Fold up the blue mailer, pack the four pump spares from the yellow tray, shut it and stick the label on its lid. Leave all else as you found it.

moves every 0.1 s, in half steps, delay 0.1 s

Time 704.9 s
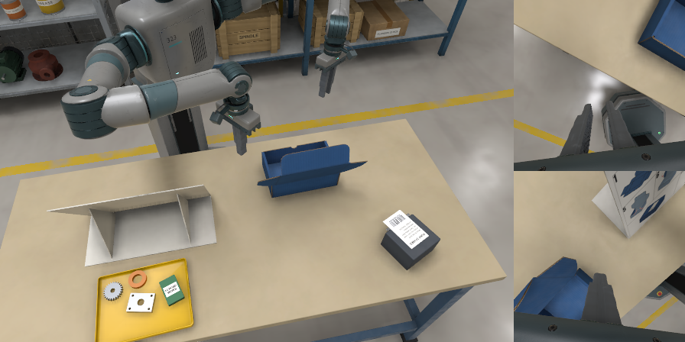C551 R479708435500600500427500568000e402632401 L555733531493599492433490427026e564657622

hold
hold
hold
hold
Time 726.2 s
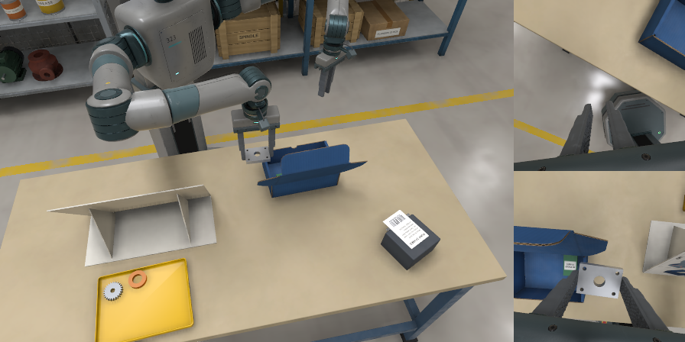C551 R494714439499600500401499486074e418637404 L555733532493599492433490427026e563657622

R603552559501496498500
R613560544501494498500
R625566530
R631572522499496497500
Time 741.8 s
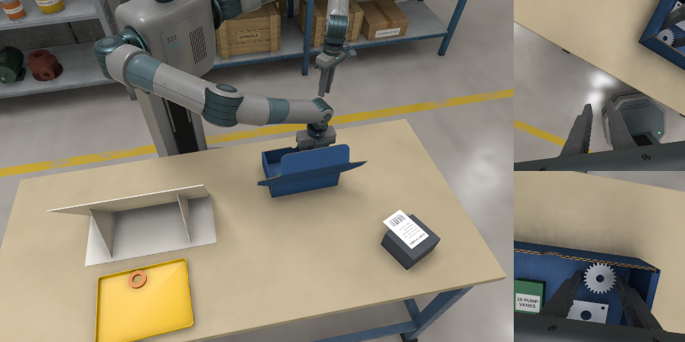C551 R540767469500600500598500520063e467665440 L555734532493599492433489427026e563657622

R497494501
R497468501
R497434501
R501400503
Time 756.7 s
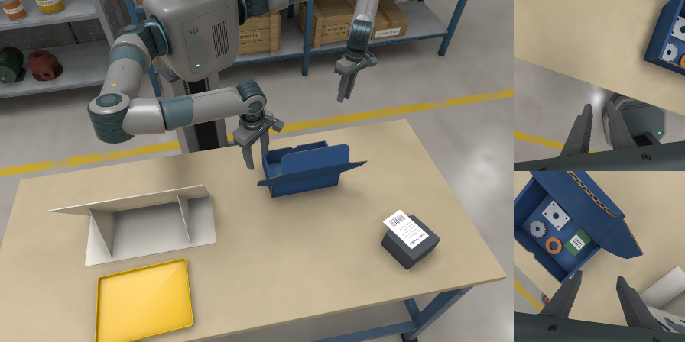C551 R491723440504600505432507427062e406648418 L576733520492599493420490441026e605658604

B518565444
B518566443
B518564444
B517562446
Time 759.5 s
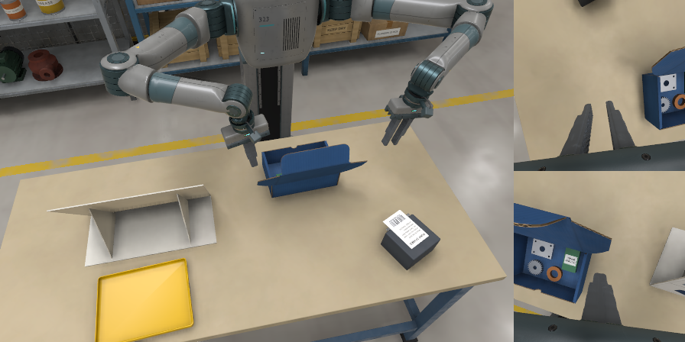C551 R484724432513599504405514471000e397652462 L597729456481598496404481479026e660655524

R496510412501514494500 L442482404495500511500
R499506438 L460488434497500506500
R500502468 L478492468
R501498490498502500500 L491494491498500502500
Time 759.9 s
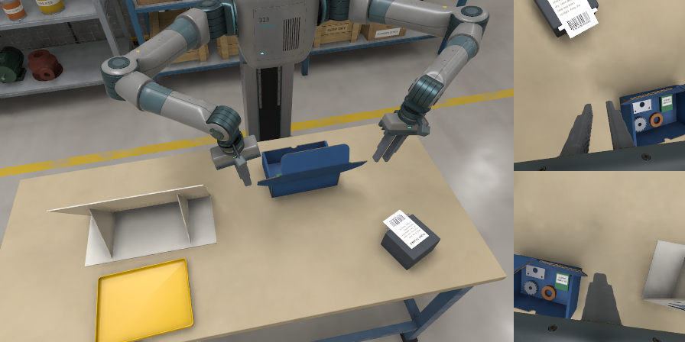C551 R483726418517598505404518479000e399654460 L588727440476597495405475480026e653655513

hold
L500498502
hold
hold
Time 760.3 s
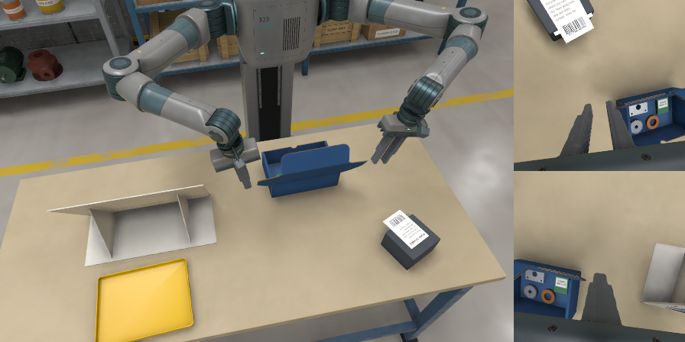C551 R483726416517598504404517480000e400654460 L587726438475597495405474480026e652655512

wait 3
R500498502
hold
hold
R506498503 L494498501
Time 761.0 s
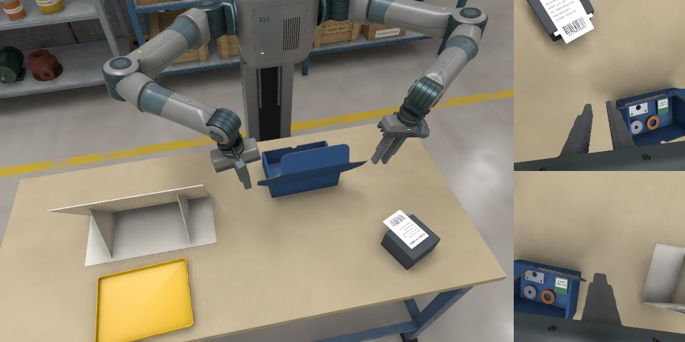C551 R483726416517598504404517479000e400654460 L587727438475597495405474480026e652655512

R513498507 L488498499
R525498507 L477498495
R533498508 L469500494
R529498509500502498500 L473500495498500500500
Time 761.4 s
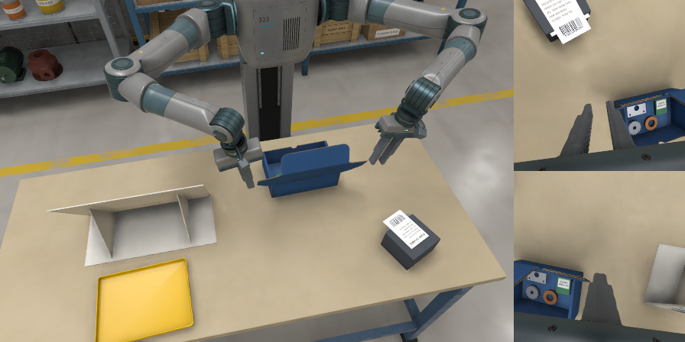C551 R487726417517598504404517479000e402654459 L583727437475597495405474480026e650655510

R518496512 L480496500
R505490524500500496500 L488488518
R502484538501500494500 L484482534
R502478554503500490500 L476476549
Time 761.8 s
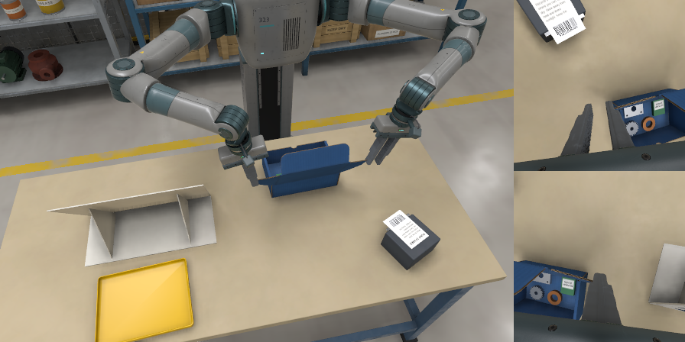C551 R488725420518598503404518480000e401654459 L581726439476597494405475480025e650655510

R504476568503500488500e464496520 L469474560e510482515
R510478581503498488500e466494520 L460476569
R515484591503498490500 L449480579
R526496598 L437494578
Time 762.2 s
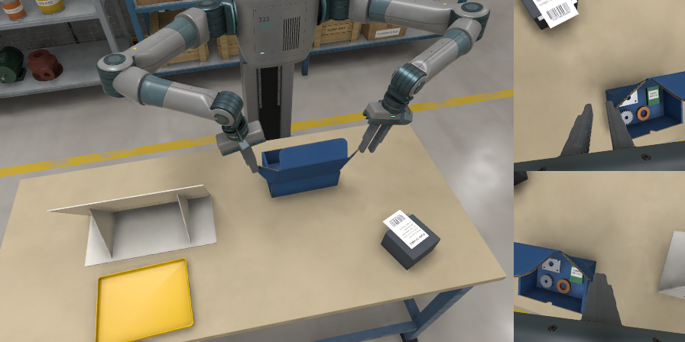C551 R489721431524597504405524480000e396653462 L576722449476597494405475480025e652652513

R535506595 L430504571
R534510570 L440510551
R525510539 L461510529
R498502496 L504502500
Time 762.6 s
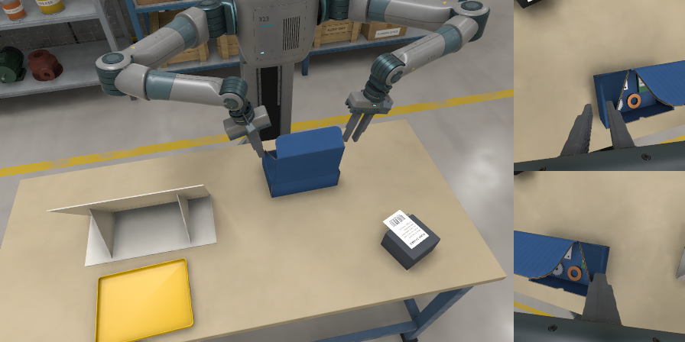C551 R494722445525597505405526480000e394653463 L565723460475597493405475480026e652651513

R472492463 L542492479
R455488439e479502512 L566488462
R456490431e483500510 L569490454
R469494425500502496500e494506503 L558494443498500504500
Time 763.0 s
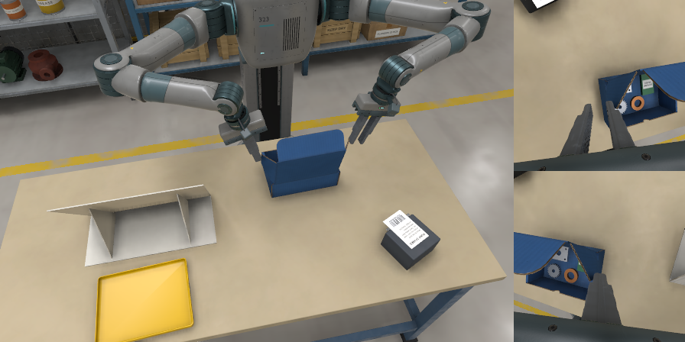C551 R490722438526596505406526480000e393654464 L573722455475597494405474480026e653652515

R487498423501502490500e505512495 L543500435499500508500
R501500425502500486500 L526502432497500512500
R510500430502500484500 L516504434496500515500e490522483
R510500448503500488500 L510500448495500513500e493512489
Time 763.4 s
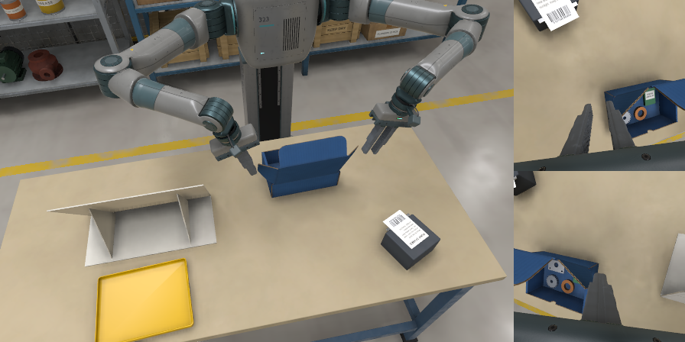C551 R488721423533594507408534481000e393656464 L580722442468594494407467481026e654655514

R508500467501500490500 L508500465495500511500
R504498483 L504498483
hold
hold
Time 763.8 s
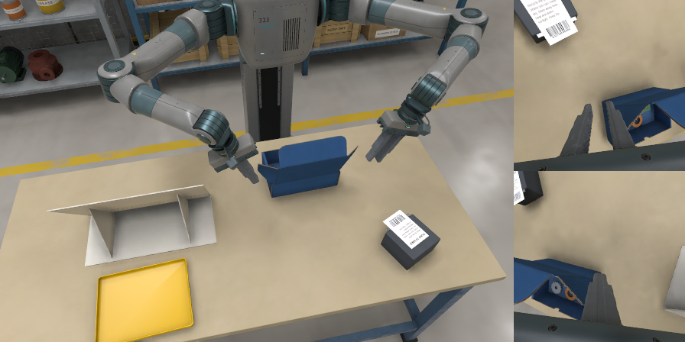C551 R489722418537593508409538481000e394658463 L581723437463593492409463481026e653656514

hold
R503496510 L493496507
R510494519 L483494512
R524492529 L466492516
R536492534 L450492516
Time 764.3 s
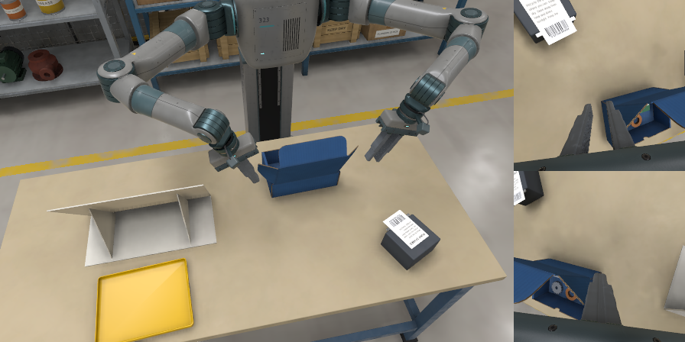C551 R490721420537593508409538481000e394658463 L579722438464593492409463481026e653656513

R548492535 L441492513
R554494532 L438494507
R554494528 L440494505
R548494531 L445494509
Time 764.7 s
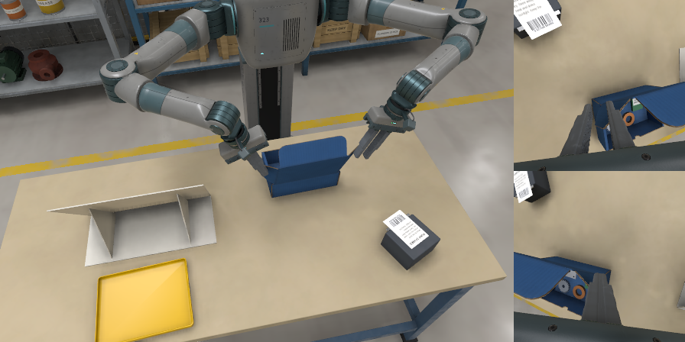C551 R497720425537593507409538481000e397657461 L571721440464593492409463481026e650655510

R529494541e509494495 L457496525
R509498555e491494505 L471500548
R493506577e472498515 L476508573
R489518596e468508518 L473518592
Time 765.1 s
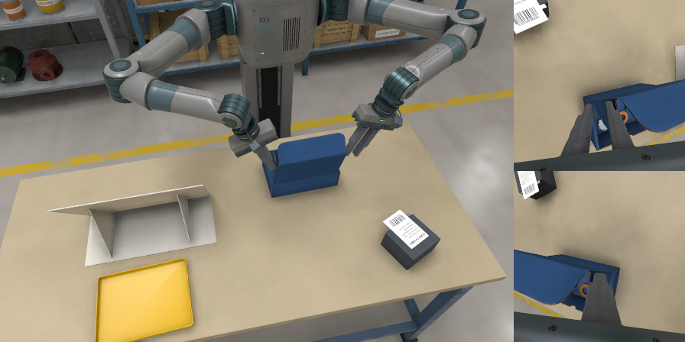C551 R502719431537593507409537481000e399655460 L564720443464593491409463481024e649654508

R488536600e468520518 L471536596
R489554594e472526515 L472554590
R491570582 L477570579
R492580569 L480580569e507536507
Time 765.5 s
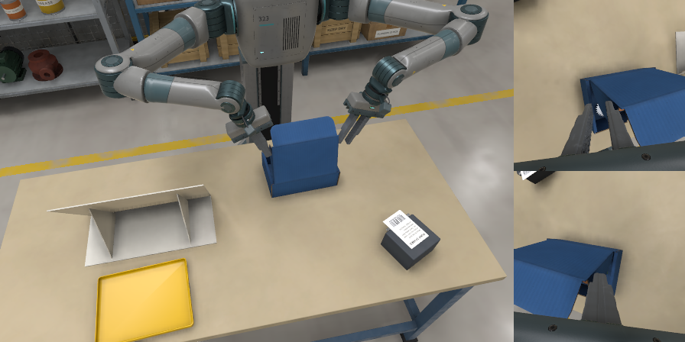C551 R499723447537593506409537481000e392657464 L560724459464593490409463481024e654655514

R495584557 L482584554e502540502
R495584547 L485584544e500542498
R498578534 L490578531
R501566522 L490566521
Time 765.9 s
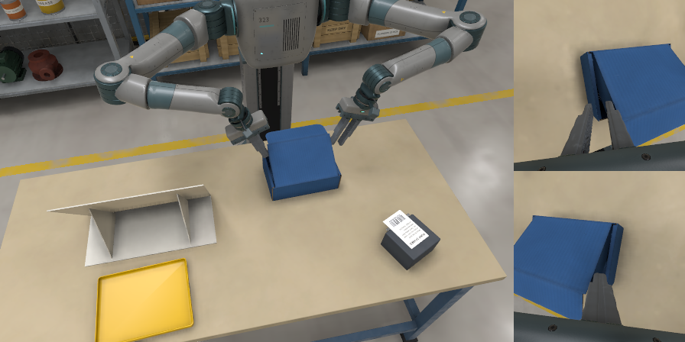C551 R497738457536593507409537481000e389664466 L558739470464593492409463481024e655662516

R504548514 L493548513
hold
R504490502 L496490500
R504464498 L500464496
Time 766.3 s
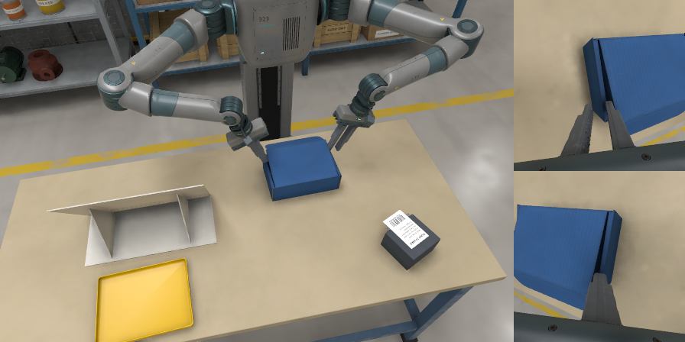C551 R496747460537593507409537481000e389669466 L557748472464593492409463481025e655667516

R505446489 L499448488
R508444485 L500446484
R504452483 L502454484
R498462486e498480502 L509464489
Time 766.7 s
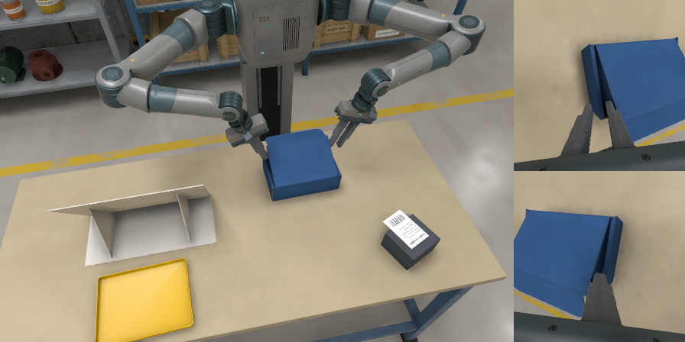C551 R497738458536593508409537481000e389664466 L558739470464593492409463481025e656662516

R483474490e487484510 L522474497e510484517
R469480494 L533482506
R465484494 L535486510
R470488498 L527488509
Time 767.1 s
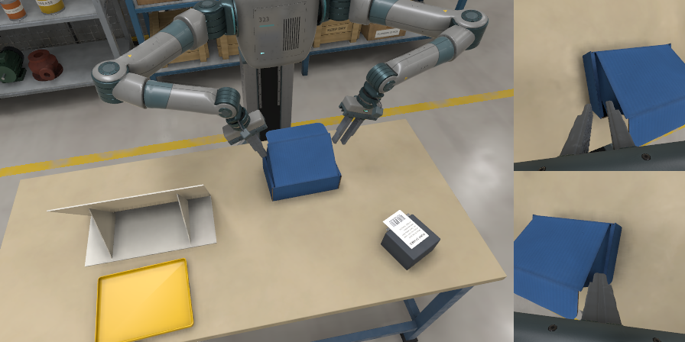C551 R494734456537593508409538481000e387662468 L561735469464593492409463481026e657660519

R484492498 L517490504
R492496499
L502498502
hold
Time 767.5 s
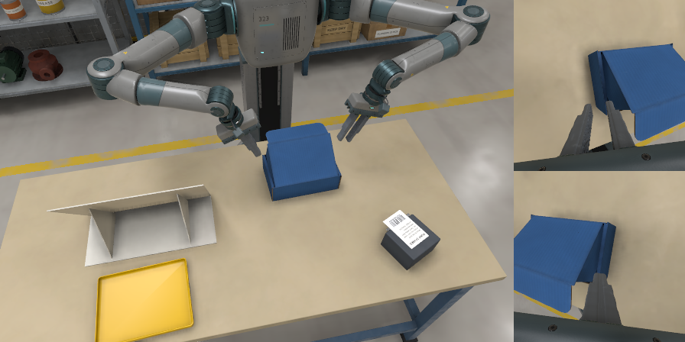C551 R490733455537592508410538481000e383662470 L565734470463593492409463481026e660660523

hold
R502498486500500502500 L513494505500500500540
R506498463502500504500 L523488507500502498540
R517500425505498507500 L523476509497516494540
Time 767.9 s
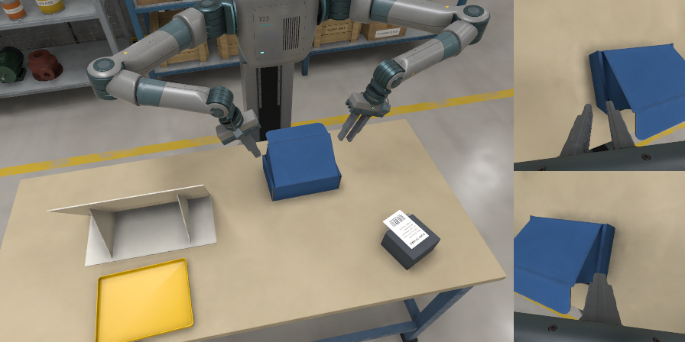C551 R491733452536593508409537481000e385661469 L567733471464593492409463482055e660659524

R533506402510498513500e582496444 L509464509493532489530
R559518400510496515500e616498428 L476452505488554483500e464458452
R583530420510496515500e638506425 L444448501485570476500
R602540442510496515500e653514430 L417454498483580472500
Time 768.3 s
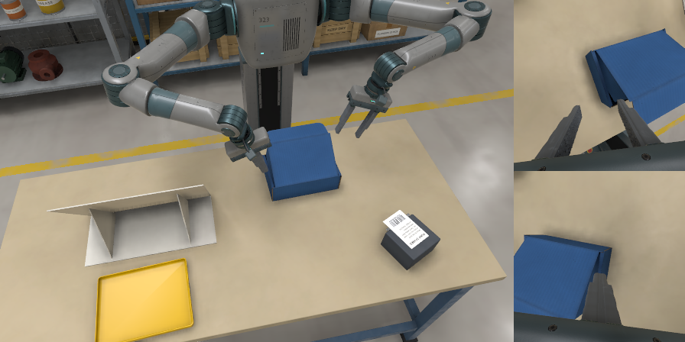C551 R500736435528595515407531481000e403661458 L564726471471596495405472511070e656653518

R612548457510496515500e664524438 L407468497482584470500
R620550462510496515500e671528450 L407482497482584470500
R621552468508496515500 L413488496483584472500
R590562481505498511500 L413494496481584472500
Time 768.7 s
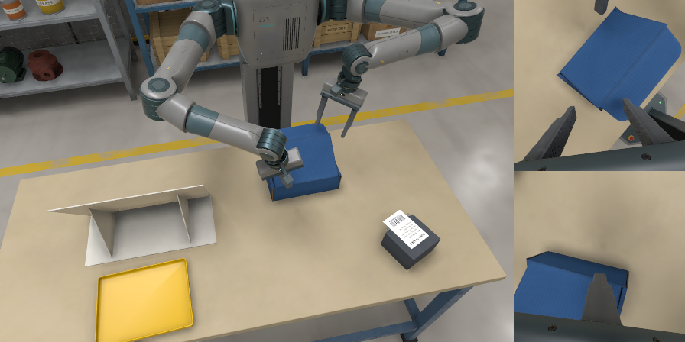C551 R518743428520595522405525481000e424664450 L550722470485599496417490555085e642645503

R552570500 L409498495481584472500
R514564518 L405498493481580474500
R495548529498500500500 L406498491483576474500
R491524529 L427498494488560479500
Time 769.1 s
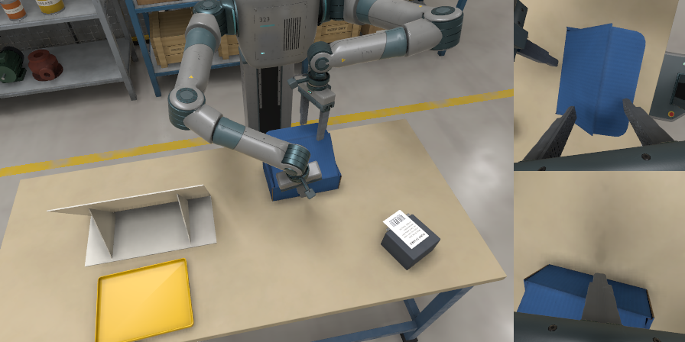C551 R527755428516596525404521481000e441671447 L534721469499599489456510589085e620640487

R495510525 L449498496490542487500
L478498499495522495500
R501498508 L492498501
L500498502498502500500
